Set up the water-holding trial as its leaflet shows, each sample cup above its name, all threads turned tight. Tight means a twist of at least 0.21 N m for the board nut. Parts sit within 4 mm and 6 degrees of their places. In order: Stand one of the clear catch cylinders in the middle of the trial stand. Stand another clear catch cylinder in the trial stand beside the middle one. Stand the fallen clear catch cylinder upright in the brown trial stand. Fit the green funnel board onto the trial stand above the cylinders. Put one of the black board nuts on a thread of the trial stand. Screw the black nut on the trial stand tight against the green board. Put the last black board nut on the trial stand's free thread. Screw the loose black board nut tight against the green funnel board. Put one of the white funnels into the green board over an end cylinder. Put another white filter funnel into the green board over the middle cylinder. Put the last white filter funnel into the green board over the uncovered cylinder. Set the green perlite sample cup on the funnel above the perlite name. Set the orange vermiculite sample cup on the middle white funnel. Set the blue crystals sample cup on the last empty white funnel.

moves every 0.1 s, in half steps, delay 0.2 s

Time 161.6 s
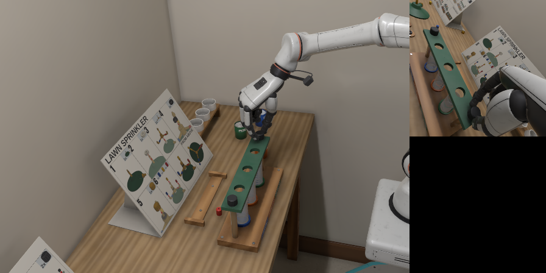C534 R521720564500600500405500470006t511547677i531585678m510564599r486559589l469558580e628628517

Rt512514496i496487496
hold
Rt501498499i499502499
Rt499495499i500505499
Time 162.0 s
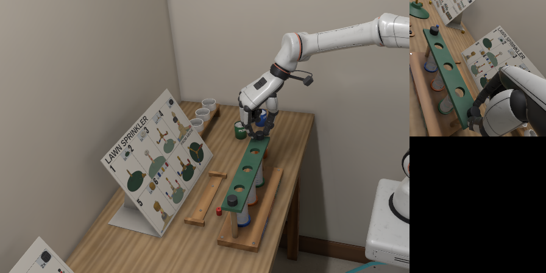C534 R520720564500600500405500470009t522545677i522587678m510564599r486559589l469558580e628628517

Rt497496500i502504500
Rt491499500i507501500
R500500500t485504500i513496500
Rt484508500i515492500
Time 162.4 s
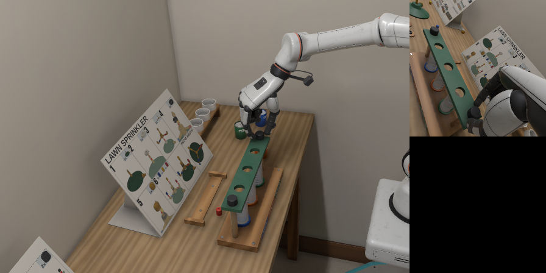C534 R521720564500600500405500470016t518540677i526592678m510564599r486559589l469558580e628628517

Rt490509500i510492500
Rt499510499i502491499
Rt507512499i495488498
Rt510512498i493487496
